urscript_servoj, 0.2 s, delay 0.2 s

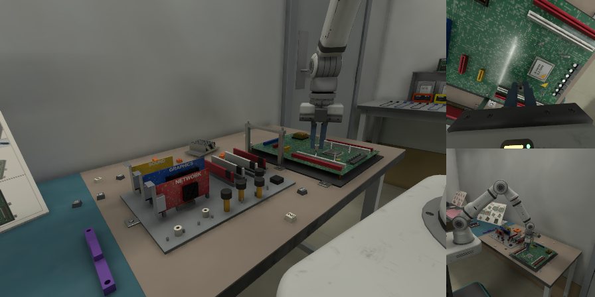R joints 36 42 106 0 32 17, 486 -309 54, 0 0 -100, -80 -60 0, 12. Torso joints 514. Base. Camera 83 274 268, 81 -50 -32, -54 -84 -3
servoj([0.6289, 0.7341, 1.8431, 0.0032, 0.5629, 0.2984])
rq_move(226)
set_torso([0.514])
set_base([0.000, 0.000, 0.0000])

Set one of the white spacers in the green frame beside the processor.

servoj([0.6287, 0.7538, 1.8403, 0.0034, 0.5464, 0.2985])
rq_move(233)
set_base([0.000, 0.000, -0.0001])
